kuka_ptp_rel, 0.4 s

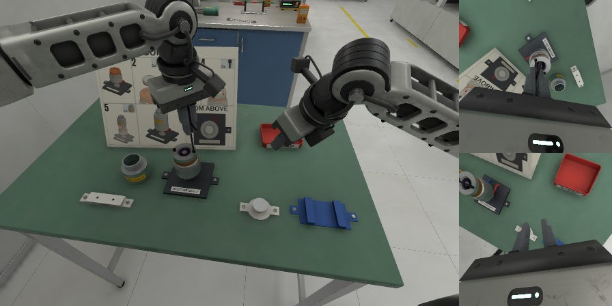R joints 50 56 -45 131 -117 92 39, 413 -195 182, 40 15 -91, 37 -93 1, 24. L joints 92 9 -87 75 -90 93 -90, 485 -4 194, 1 1 -100, -41 91 0, 3. Torso joints 471. Base. Head -12 47. Camera 118 -16 494, 67 -14 -73, -21 -98 0

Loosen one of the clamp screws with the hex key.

L: PTP_REL {A1 0.12, A2 -0.16, A3 -0.16, A4 -0.42, A5 0.25, A6 0.24, A7 51.66}
L: GRIP(0.0)
